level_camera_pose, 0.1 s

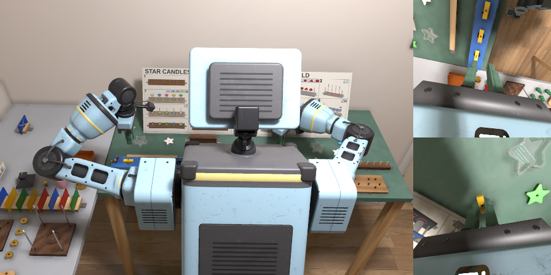R 344 1134 1179, -1 100 0, -64 -1 -77, 12. L -263 912 965, 0 100 1, -1 1 -100, 21. Base. Camera 1164, 1 68 73, 100 -1 0
R586784545499600500436499423012 L434728491500600501499501400021 B500500500

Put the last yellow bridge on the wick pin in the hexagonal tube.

R586775545499600499436499423000
